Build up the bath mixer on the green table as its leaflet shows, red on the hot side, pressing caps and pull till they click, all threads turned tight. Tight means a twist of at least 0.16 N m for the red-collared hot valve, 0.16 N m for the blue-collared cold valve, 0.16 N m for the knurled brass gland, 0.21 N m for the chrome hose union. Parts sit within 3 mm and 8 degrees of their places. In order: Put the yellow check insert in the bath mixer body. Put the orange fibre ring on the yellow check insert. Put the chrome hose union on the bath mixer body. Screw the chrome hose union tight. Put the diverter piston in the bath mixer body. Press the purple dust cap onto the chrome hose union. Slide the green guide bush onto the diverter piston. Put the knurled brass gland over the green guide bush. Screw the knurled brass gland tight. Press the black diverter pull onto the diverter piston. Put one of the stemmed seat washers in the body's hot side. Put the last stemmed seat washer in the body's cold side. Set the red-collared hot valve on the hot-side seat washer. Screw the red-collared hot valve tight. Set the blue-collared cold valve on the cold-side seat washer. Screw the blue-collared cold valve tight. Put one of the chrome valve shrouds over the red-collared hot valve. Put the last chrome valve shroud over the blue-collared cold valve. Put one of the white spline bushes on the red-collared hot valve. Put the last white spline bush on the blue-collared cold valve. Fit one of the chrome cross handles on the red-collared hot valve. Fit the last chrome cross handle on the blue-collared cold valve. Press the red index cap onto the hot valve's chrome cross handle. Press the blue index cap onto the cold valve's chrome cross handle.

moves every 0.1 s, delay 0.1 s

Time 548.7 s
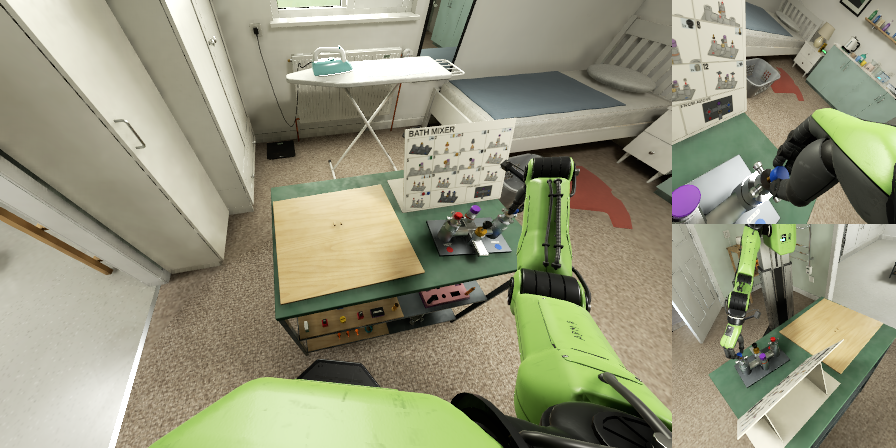C553 R639630361500600500588500548013t515532624i524560625m506560625r490544556e591599281

R499501501
R498503502500499500500
R498506502
R499507500
R500507500
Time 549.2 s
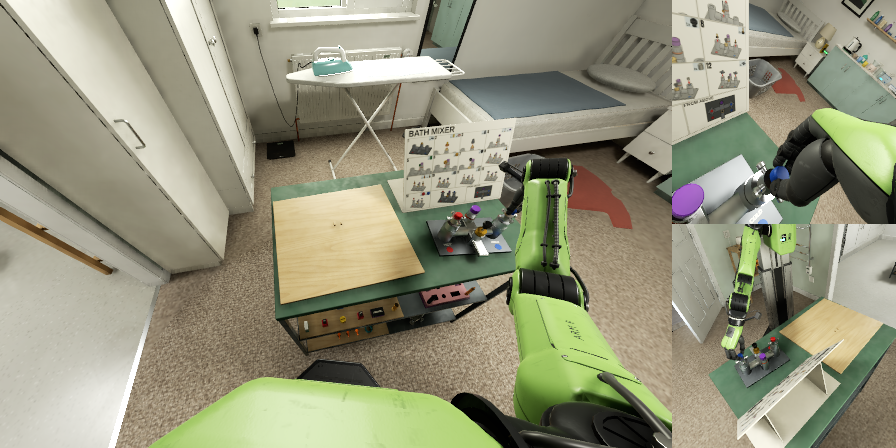C553 R638632361500600500587500548013t515532624i524560625m506560625r490544556e590599281

R500506500500499500500
R499509500
R499511500
R499511500t501522492
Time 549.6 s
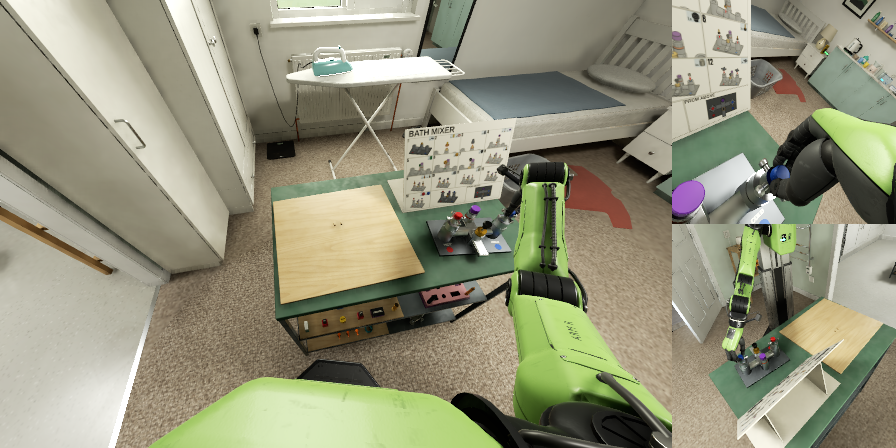C553 R639634361500600500587500549013t516533624i524560625m506560625r490544556e590600281

R498511499
hold
R499511500
R499507500
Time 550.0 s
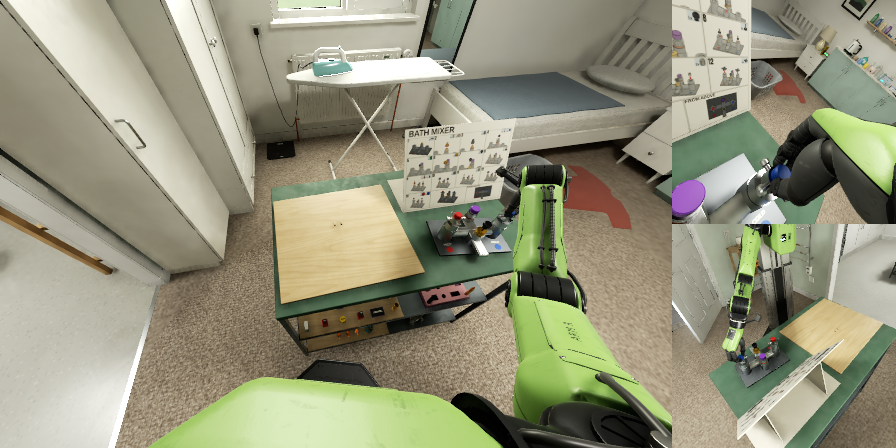C553 R639635362501600501587499549012t515533624i524560625m506560624r490544556e590600281

R498503499
R498500499
R498497499
R498495499
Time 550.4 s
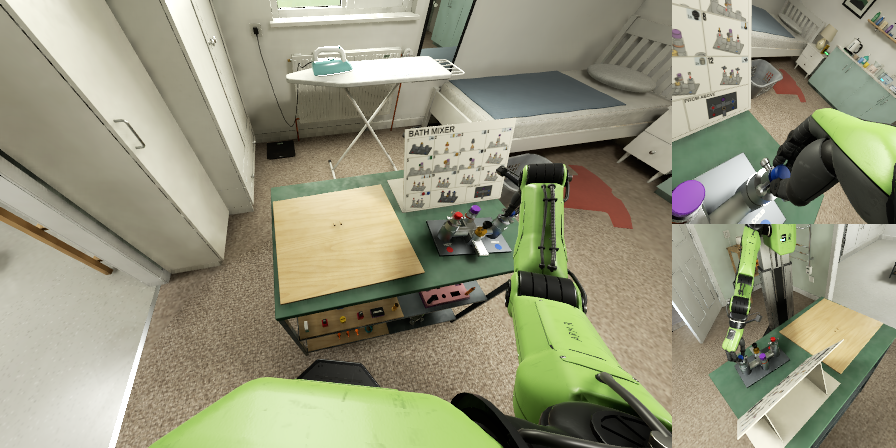C553 R638635361500600500587500549013t516533624i524560626m506561625r490544556e590600281

R499495500
R499495500
hold
hold
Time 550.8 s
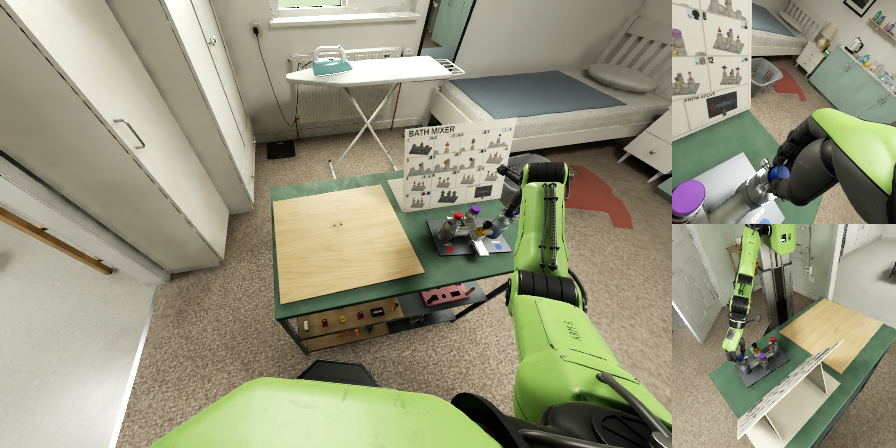C554 R638634361500600499587500549013t516533624i524561626m506561626r490544556e590600281

R499499499t500521492m500488494
hold
R499498499500500500500
hold
R499499499
hold
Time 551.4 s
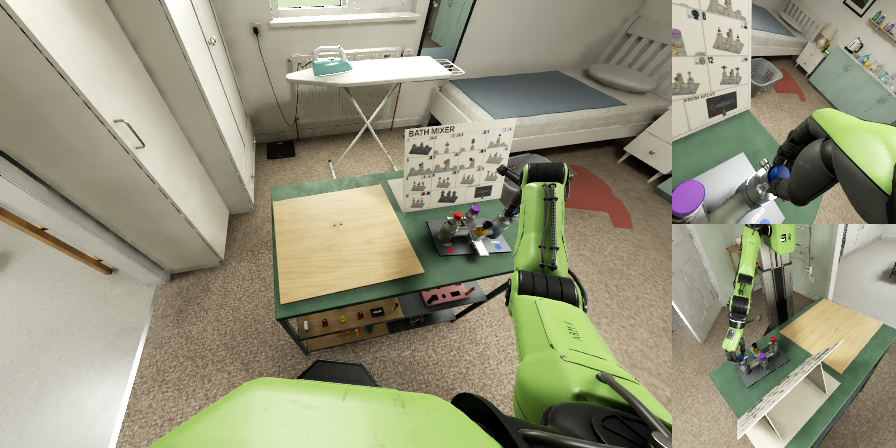C554 R638634361500600500587500549013t516533624i524561626m506561625r490544556e590600281

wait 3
Rt499511497i499494498m500494498
Rt500499500i500499500m500499500
Rt500498500i500501500m500501500
Rt500497500i500503500m500502500
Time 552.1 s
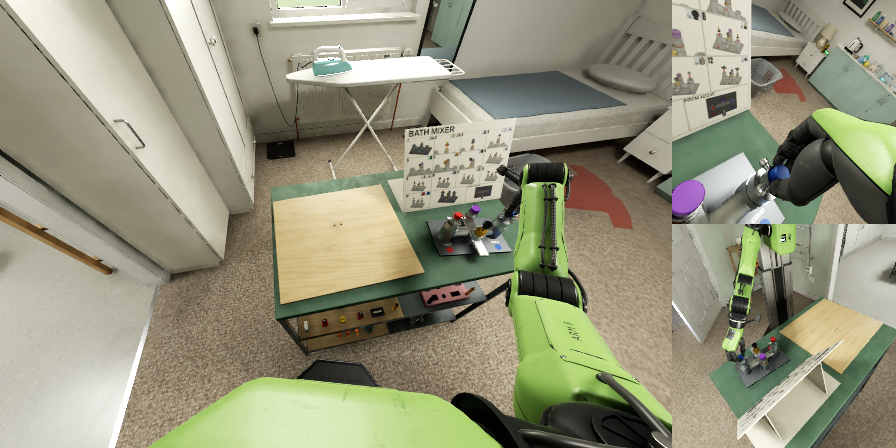C553 R638634361500600500587500549015t516531625i524562626m507562626r490544556e590600281

Rt500497499i499503499m500503499
Rt500493499i500508499m500507499r500499502
Rt500486500i500517499m500517499r500499505
R500500500t500479501i500523500m500522500r500499505
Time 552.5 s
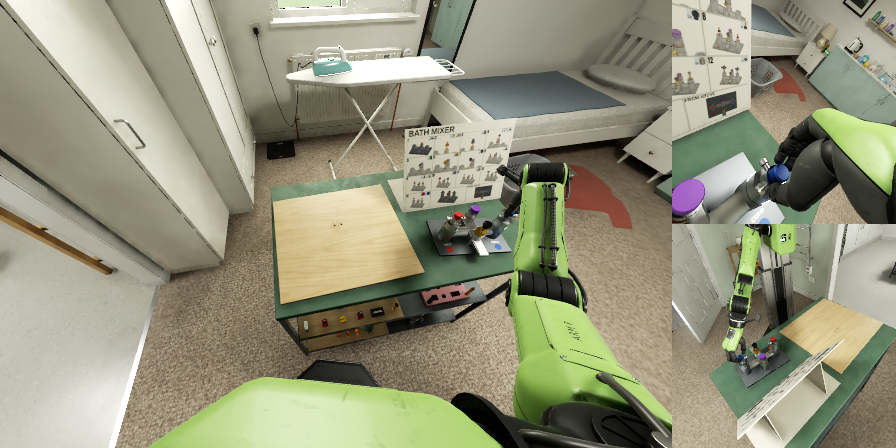C553 R638634361500600500587500549027t516526624i524568625m507568625r490543557e590600281

Rt499481500i500519500m500519500r500499505
Ri500510500r500499505
Rt500494500r500499504
Rr500499503
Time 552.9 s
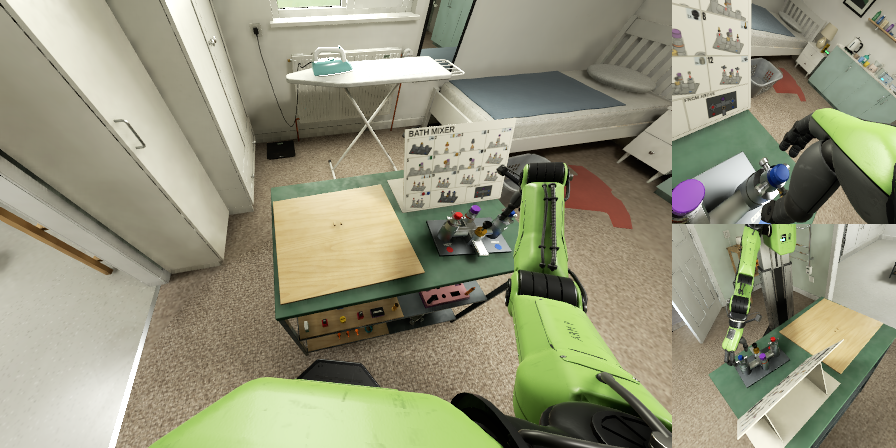C553 R638634361500600500587500549069t515505624i524589625m507589625r490541564e590600281

hold
hold
R500490500500501500500
R499472500
R499459500501502500500
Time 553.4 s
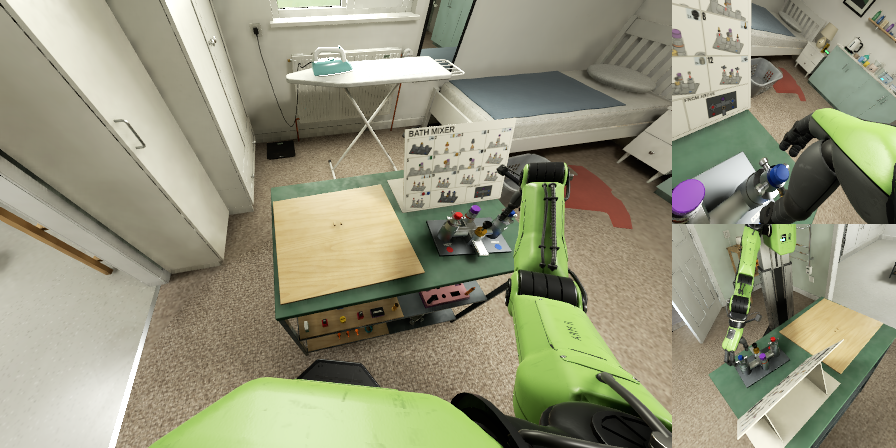C553 R638633361500600499587500549070t515504625i524589625m507590625r490541566e590599281

R500458500500501500500
R500469500
R500485500
hold
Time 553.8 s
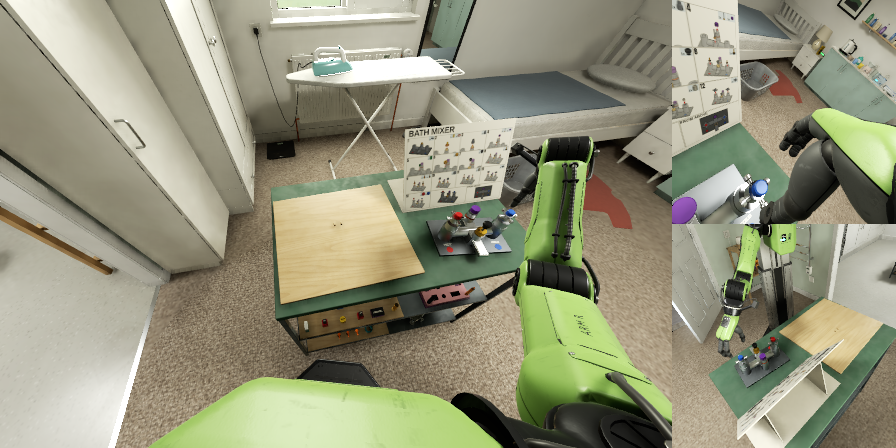C553 R638617361500600500588500547070t515504625i524589625m507590625r490541566e592594284

hold
hold
hold
hold
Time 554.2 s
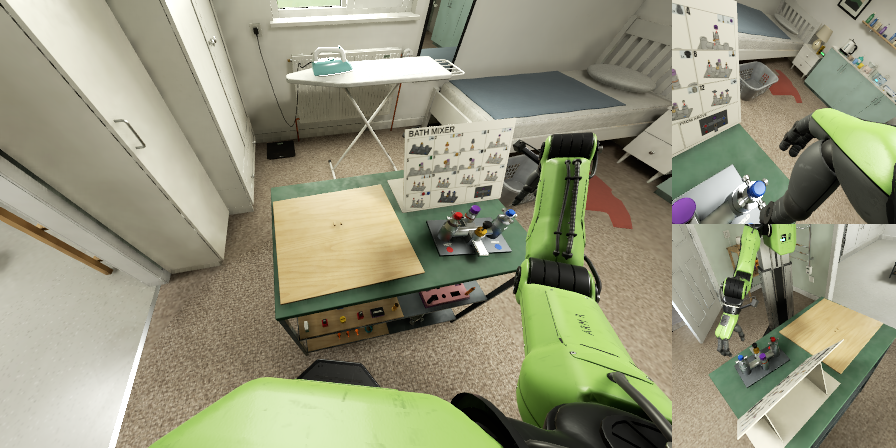C553 R638617361500600500588500547070t515504625i524589625m507590625r490541566e592594284

R499500500
hold
hold
hold
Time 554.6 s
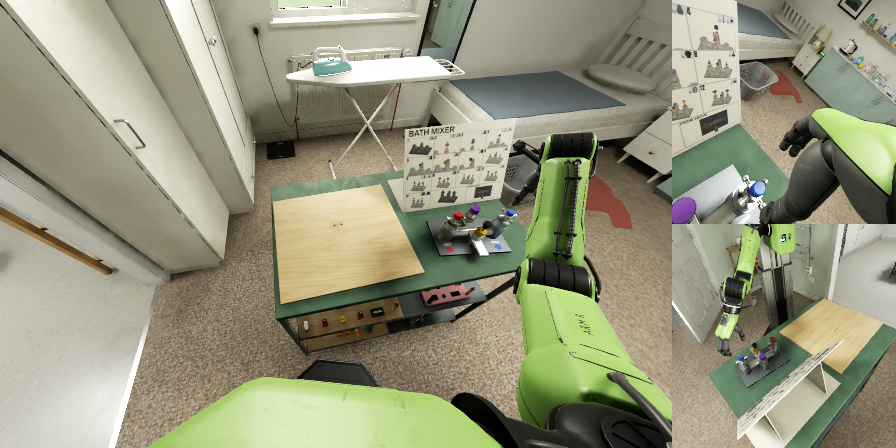C553 R638617361500600500588500547070t515504625i524589625m507590625r490541566e592594284

done
